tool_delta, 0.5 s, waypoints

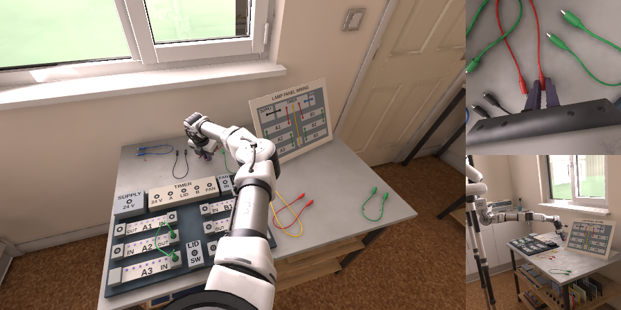R -113 657 675, 10 97 22, 90 0 -43, 11. Base. Camera 671, 0 69 72, 100 0 0

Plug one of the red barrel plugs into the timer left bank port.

R455470465495499517489 B500500500
